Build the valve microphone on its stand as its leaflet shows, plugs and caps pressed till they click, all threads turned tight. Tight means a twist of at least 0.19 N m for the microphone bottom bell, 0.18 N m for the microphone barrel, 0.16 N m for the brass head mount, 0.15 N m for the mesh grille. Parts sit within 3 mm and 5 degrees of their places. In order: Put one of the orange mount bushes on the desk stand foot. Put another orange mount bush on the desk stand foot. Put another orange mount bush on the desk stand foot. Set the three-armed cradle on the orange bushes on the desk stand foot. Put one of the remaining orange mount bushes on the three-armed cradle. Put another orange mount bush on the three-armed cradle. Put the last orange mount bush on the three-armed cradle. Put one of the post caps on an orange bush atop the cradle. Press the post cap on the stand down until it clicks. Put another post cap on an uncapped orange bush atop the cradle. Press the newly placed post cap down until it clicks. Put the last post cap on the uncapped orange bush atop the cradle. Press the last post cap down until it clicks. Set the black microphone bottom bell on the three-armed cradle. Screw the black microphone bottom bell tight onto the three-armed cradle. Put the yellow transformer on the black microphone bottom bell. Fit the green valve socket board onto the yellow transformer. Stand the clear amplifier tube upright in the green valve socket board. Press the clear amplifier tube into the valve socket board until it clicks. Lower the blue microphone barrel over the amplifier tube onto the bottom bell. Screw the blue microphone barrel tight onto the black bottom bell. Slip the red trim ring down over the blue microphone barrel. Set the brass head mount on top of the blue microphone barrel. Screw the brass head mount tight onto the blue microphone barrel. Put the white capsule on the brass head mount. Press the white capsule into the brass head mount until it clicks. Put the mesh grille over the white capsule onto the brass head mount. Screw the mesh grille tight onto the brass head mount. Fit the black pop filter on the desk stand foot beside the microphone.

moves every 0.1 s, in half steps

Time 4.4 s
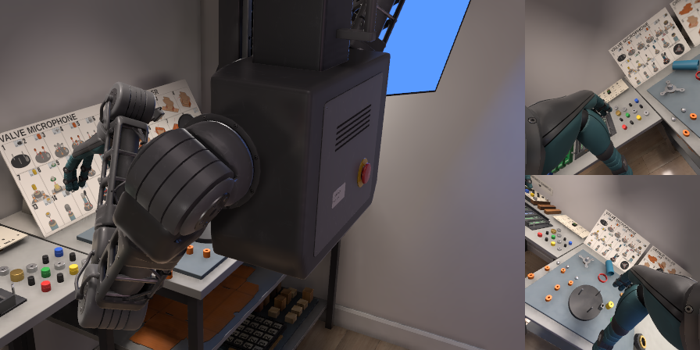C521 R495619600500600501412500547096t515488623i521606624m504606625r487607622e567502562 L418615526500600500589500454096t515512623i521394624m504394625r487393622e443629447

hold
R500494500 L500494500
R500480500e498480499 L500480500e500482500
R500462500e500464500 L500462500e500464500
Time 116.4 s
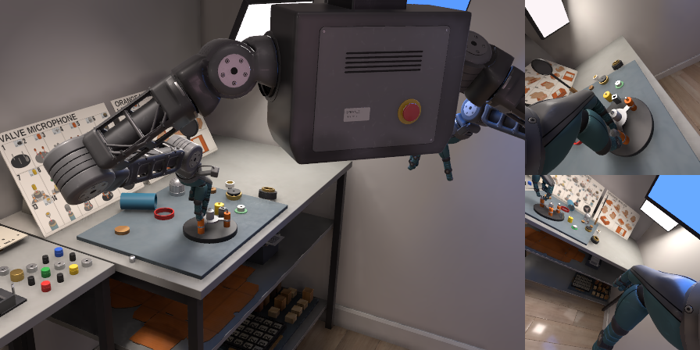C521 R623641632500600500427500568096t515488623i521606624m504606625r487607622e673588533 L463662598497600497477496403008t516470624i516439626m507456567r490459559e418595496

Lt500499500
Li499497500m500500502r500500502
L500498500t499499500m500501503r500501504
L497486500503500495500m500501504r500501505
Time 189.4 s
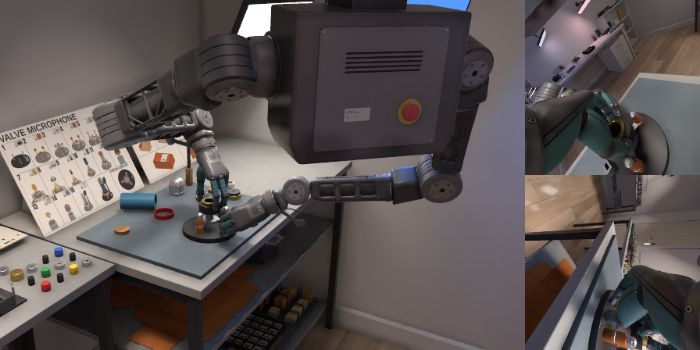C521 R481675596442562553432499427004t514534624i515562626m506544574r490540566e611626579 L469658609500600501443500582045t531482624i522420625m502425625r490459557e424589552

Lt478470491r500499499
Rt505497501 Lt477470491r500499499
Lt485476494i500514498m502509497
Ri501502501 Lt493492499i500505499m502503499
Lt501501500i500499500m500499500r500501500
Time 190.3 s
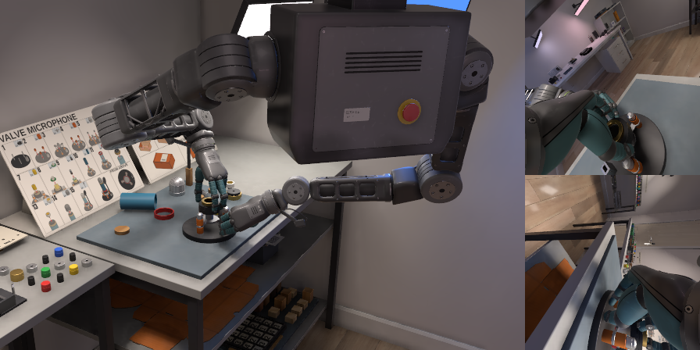C521 R481675596442562553432499427004t514533625i515560626m506544574r490540566e611626579 L468658608499600500445499583064t527492624i522410625m502415625r490459559e424589552

L501500498500502500500t488506500i502500500m504493500r500501506
Lt492501500m503499500r500500505
L501496498t495500500m501502500r500500504
Ri501503500 L501484498
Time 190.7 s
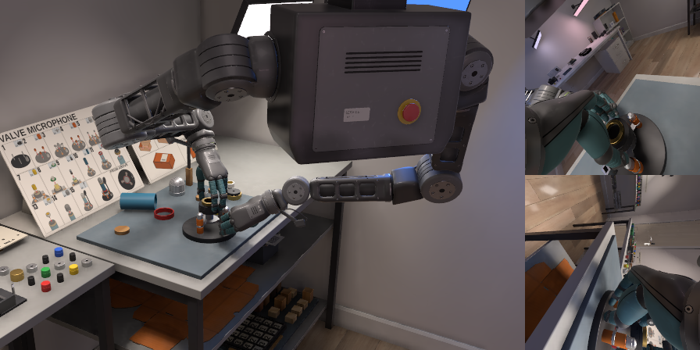C521 R481675596442562553432499427004t514533625i515560626m506544574r490540566e611626579 L468657608499600501445499584068t516495624i524412625m506411625r490460565e424589552

L501470498
Ri501503500 L500460500r500500501
L500460500
L500474500
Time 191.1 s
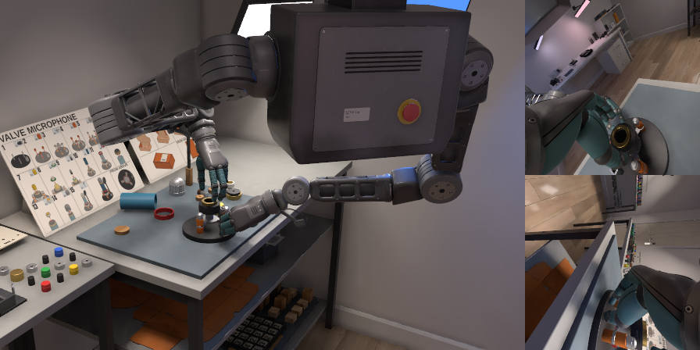C521 R481675596442562553431499427004t514533624i515561625m506544574r490540566e611626578 L468650609499600501445499584068t516495624i524412625m506412625r490460566e422587552

hold
Rt506497500
hold
hold
Rt506498501 Lt499502501i499497501m500506499
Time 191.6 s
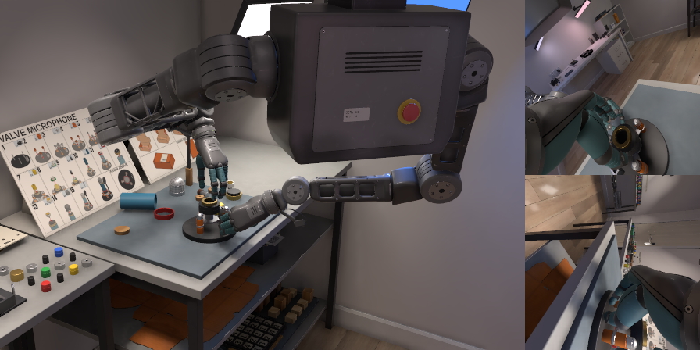C521 R481675596442562553432499427005t514532624i516561625m506544574r490540566e611626578 L468649609499600501445499584068t516495624i524412625m506412625r490460566e422587552

Ri501502501 Lt499507501i496491501m499525490
Lt500513500i494486500m499538472
Ri501502502 Lt500514499i493487498m501535458
Lt500510498i497492498m500518466
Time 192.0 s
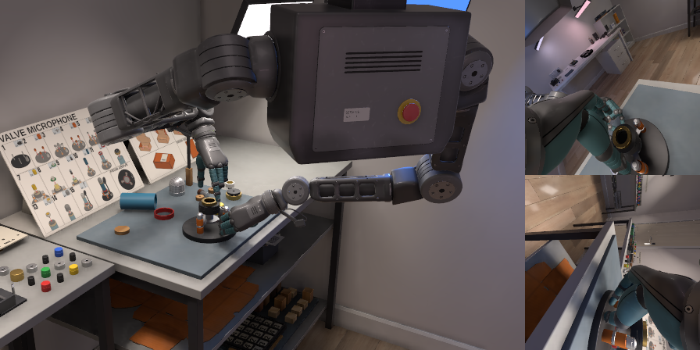C521 R481675596442562553432499427005t514532624i515561625m506544574r490540566e611626579 L468649608499600501445499584069t515508624i518398625m505451596r490460566e422587552

Rt506499501 Li497497499m500506481
Lm501501491
Ri501504501
L502498501500498500500t500495501i499505501
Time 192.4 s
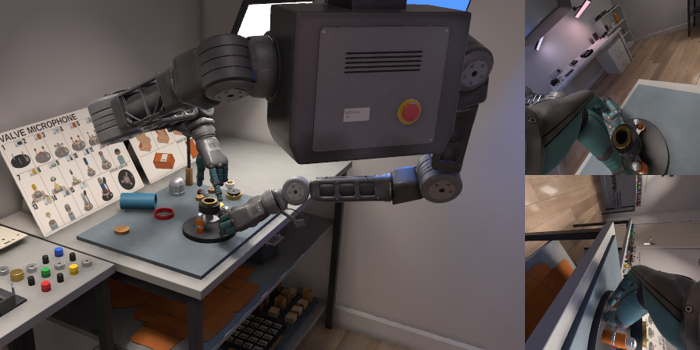C521 R481675596442562553432499427005t514532625i515560626m506544574r490540566e611626579 L468649608499600501445499584072t515512623i515395624m506457575r490460566e422587552

Rt506500501 L504492518500490500500t500489501i499511501
L506488539500482500500t500485501i500515501
Ri501504500 L512490563500474500500t500487500i500513500e524494539
Rt506499500 L514500577500468500500t500488500i500512500
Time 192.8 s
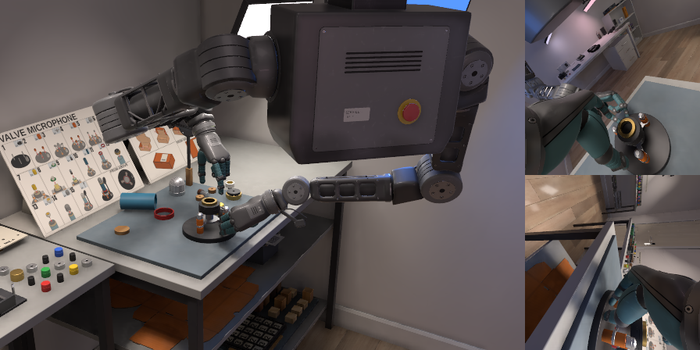C521 R481675596442562553432499427004t514533625i515561626m506544574r490540566e611626579 L469648616499600500436500577048t515497624i515411625m506457575r490460566e425586556

L515516582500464500500t500487500i500512500
L514536577500464500500t500495500i500504500
L511554560502466501500t501486499i501512499m500500497r500500498
L507566542502468501500t500497500i500503500m500500499r499500500
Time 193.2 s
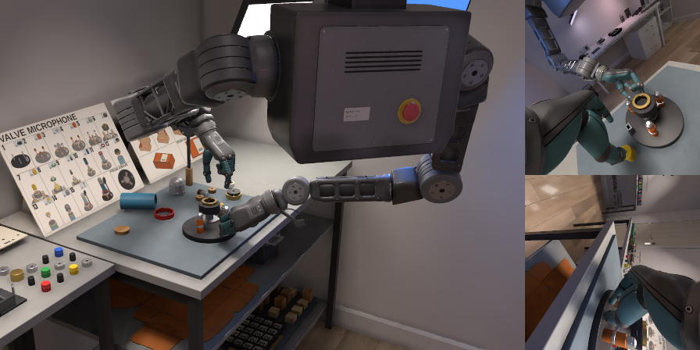C521 R481675596442562553431499427004t514533624i515562625m506544574r490540566e611626578 L472654631500600500419500559031t515485624i515422625m506457574r490460566e434588565

L504562522502476501500t500498500r500500501
L502544511502484501500m500500501r500500501
Ri501502501 L502522504502492501500m500500501
L500510500
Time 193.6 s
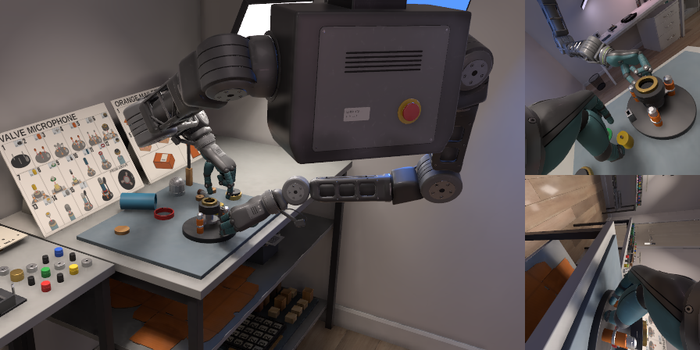C521 R481675596442562553432499427004t514533624i515562625m506544574r490540566e611625578 L473663635499600500412499548028t515483624i515424625m506457574r490460566e438592566

Rt506498500i501501501
hold
hold
Rt506499501
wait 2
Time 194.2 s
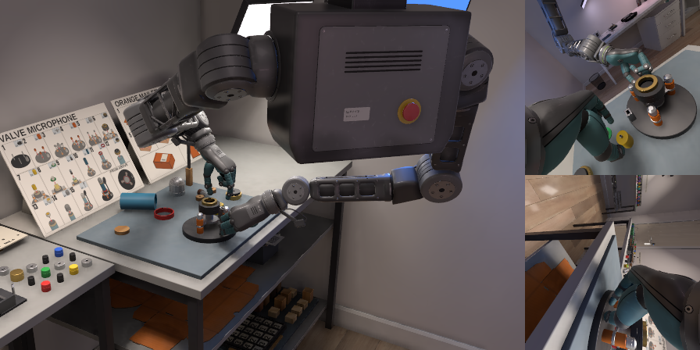C521 R481675596442562553432499427005t514533624i515561625m506544574r490540566e611625579 L473663635499600500412499548028t515483624i515424625m506457574r490460566e438592566

Rt506499501 L501520496501498498500
L502540494
Ri501502501 L502548494
L501540498
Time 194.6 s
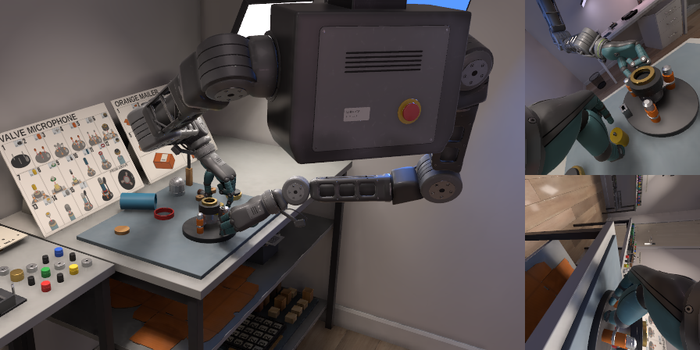C521 R481675596442562553432499427004t514533625i515561626m506544574r490540566e611625578 L473670635500600501412500547028t515483624i515424625m506457574r490460566e440594566

L498524499
hold
Rt506499500
Ri501503501
L501502498t500495500i500505500
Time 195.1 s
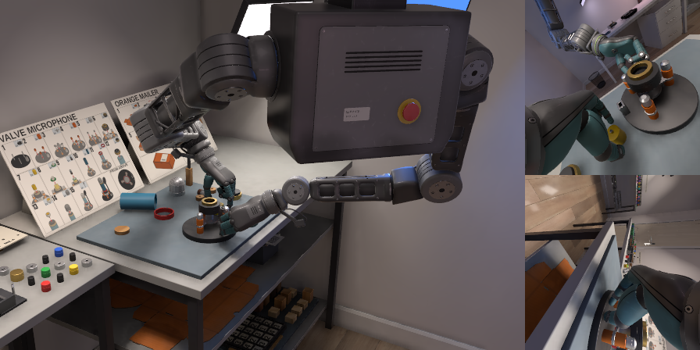C521 R481675596442562553432499427005t514532624i515560626m506544574r490540566e611625579 L473672634500600501412499547028t515483624i515424625m506457574r490460566e442595567

hold
Lt500495500i500505500
Lt500496500i500505500
Lt500496500i500505500
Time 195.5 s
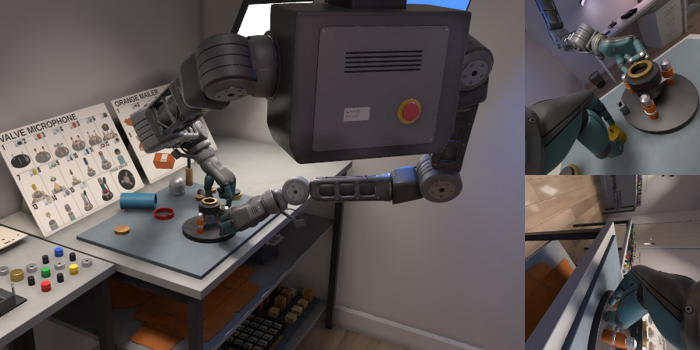C521 R481675596442562553432499427005t514532624i515560626m506544574r490540566e611625579 L473673634500600501412499547019t515477624i515430625m506457574r490460566e442595567

Lt500496500i500505500
Rt506500501 Lt500496500i500505500
Lt500496500i500505500
Ri501504501 Lt500498499i500502499
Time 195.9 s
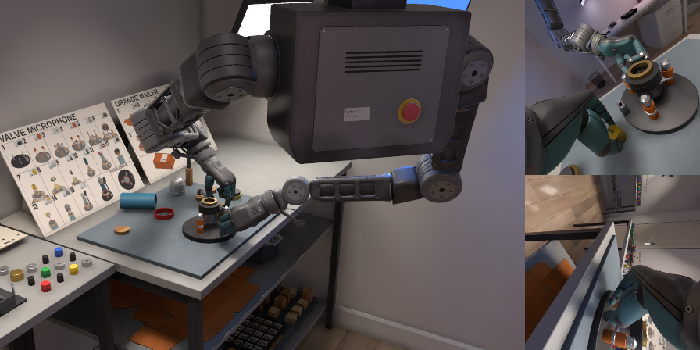C521 R481675596442562553432499427004t514533625i515561626m506544574r490540566e611625579 L473673634500600501412499547014t515474625i515434626m506457574r490460566e442595567

Lt500493498i501507498m500500499r500500498
Lt501487496i502512496m500500497r500500497
Rt507499500 Lt501486496i502514496r500500497
L500496497m500500497r500500497
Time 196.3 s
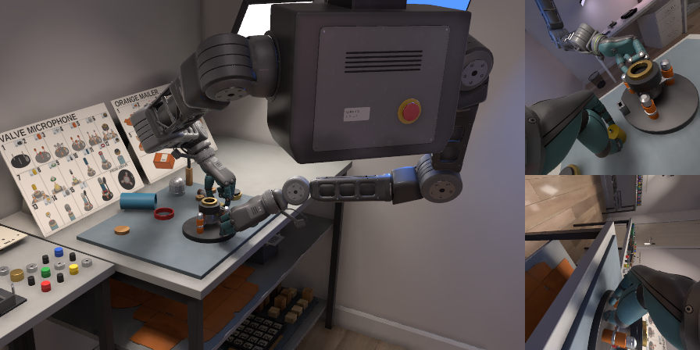C521 R481675596442562553432499427004t514533624i515561626m506544574r490540566e611625579 L473673634500600501412499547012t515473624i515435625m507457572r490460563e442595567

L500472500500502500500m500500497r500500497e483486496
L500444500500504500500m500500497r500500497e474478496
L500412500500512500500m500500497r500500497e468468497
Rt506500500 L499396492500516500500e464464496
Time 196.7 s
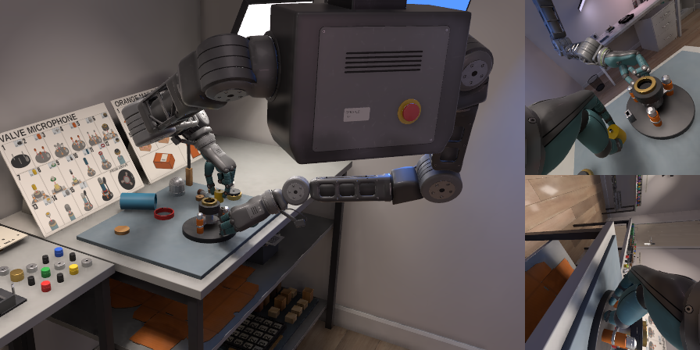C521 R481675596442562553432499427004t514533624i515561626m506544574r490540566e611625579 L473659634500600501414499552012t516473624i515435625m507456568r490460559e437591566

L494400467498520499500m500500497r500499497e454466479
L489418436498520499500
L486452406498520499500m500500497
L482482394498520499500r500499499
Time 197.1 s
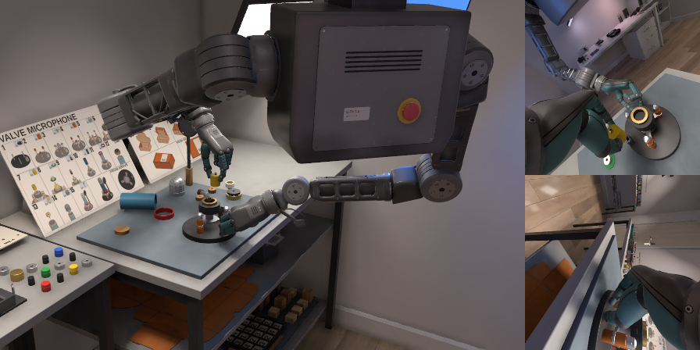C521 R481675596442562553432499427005t514533624i515561626m506544574r490540566e611625579 L470645621500600502423499563012t516473624i515435625m507456564r490459557e426586558

L484506402497518500500
L488514427498514499500m500499499r500498499
L495512459
L498506482498502499500
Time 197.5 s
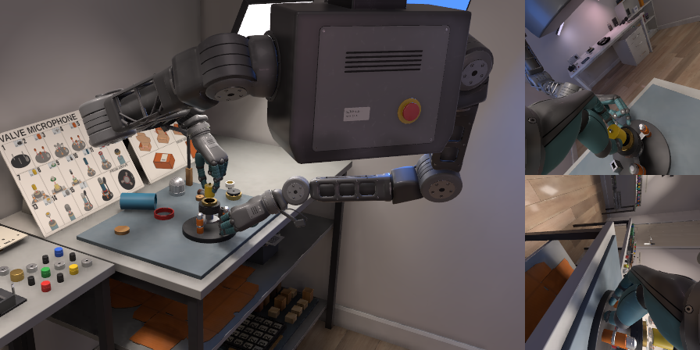C521 R481675596442562553432499427005t514533624i515561625m506544574r490540566e611625579 L468647608500600501428499569013t516473624i515435625m507456563r490457556e419586547

hold
hold
hold
L497508498498500499500
L495516497
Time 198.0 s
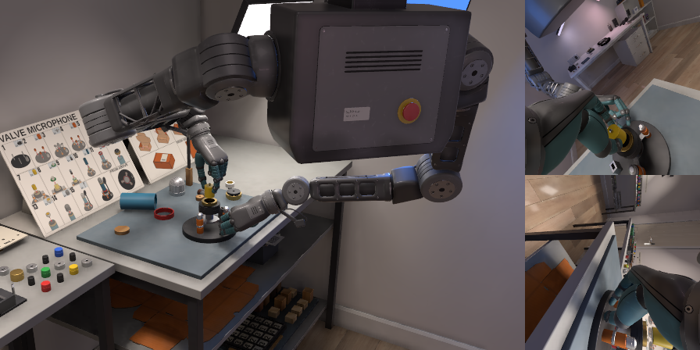C521 R481675596442562553432499427005t514533624i515561625m506544574r490540566e611625579 L468647608500600500428500569013t516473624i515435625m507455563r490456556e419586547

Rt507500501 L495518497
L498518499
L501520498
Ri502503500 L501520498
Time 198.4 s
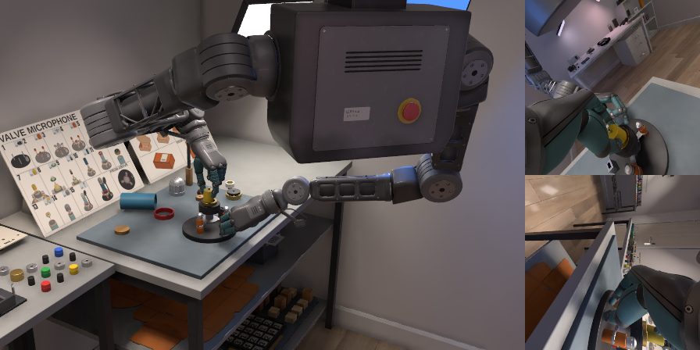C521 R481675596442562553432499427004t514533625i515561626m506544574r490540566e611625579 L468651608501600500428500569012t515472623i515435625m507455563r490456556e420587547

L498518496500500500500
L496514495
hold
Rt506498500i501501501
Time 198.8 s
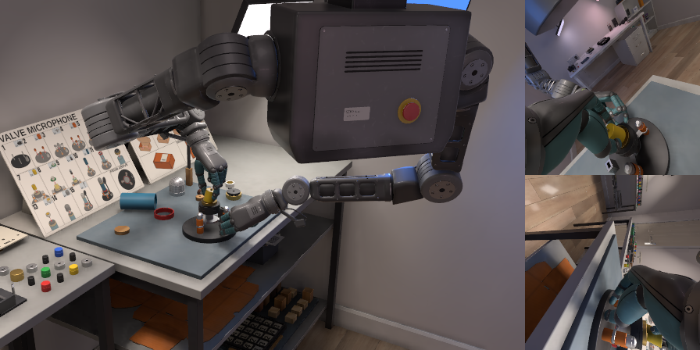C521 R481675596442562553431499427004t514534624i516563625m506544574r490540566e611625578 L468652608501600501428500569012t514472623i515434625m507455563r490456556e420588547

Ri501500501 L496506495
Rt506498500 L496498495
L496488495
L498480496
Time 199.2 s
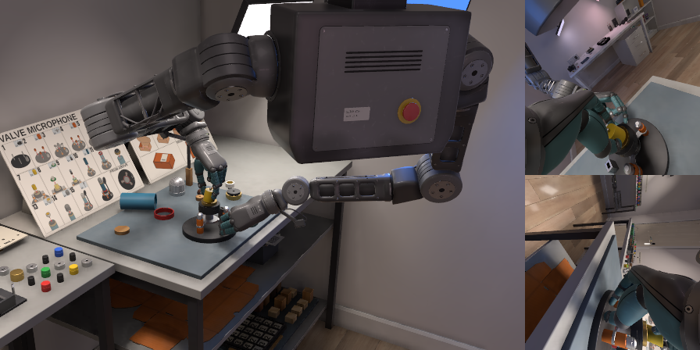C521 R481675596442562553432499427005t514532624i515561625m506544574r490540566e611625579 L467651607501600500428500569012t515472623i515435625m507455563r490456556e420587547

L498478499e492486501
L500484500
hold
hold
